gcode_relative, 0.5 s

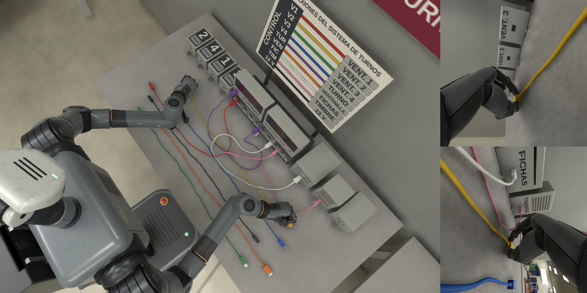R 532 -360 837, 1 -70 -71, 95 -21 23, 5, tips 15 32 123, 25 63 125, 6 44 74, -13 40 66. L 566 371 835, 16 69 -71, -97 -4 -25, 1, tips 15 -34 122, 25 -60 123, 6 -44 68, -13 -40 60. Base. Camera 289 -247 1982, 18 24 -95, 80 -60 0

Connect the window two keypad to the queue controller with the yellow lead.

T1 G91 G1 X0.0 Y0.0 Z0.0 A0.0 B0.0 C0.0 S0.4
T1 M100 (thumb) 1.4 11.4 -3.2
T1 M100 (index) -0.4 -9.9 -2.5
T1 M100 (middle) 0.0 0.0 -1.1
T1 M100 (ring) 0.0 0.0 -1.1
T2 G91 G1 X0.3 Y-0.1 Z1.1 A0.0 B0.0 C0.0 S0.0
T2 M100 (thumb) 0.7 -9.5 -4.3
T2 M100 (index) -1.0 8.3 -4.0
T2 M100 (middle) 0.0 -1.1 -2.8
T2 M100 (ring) -0.1 -1.2 -1.5
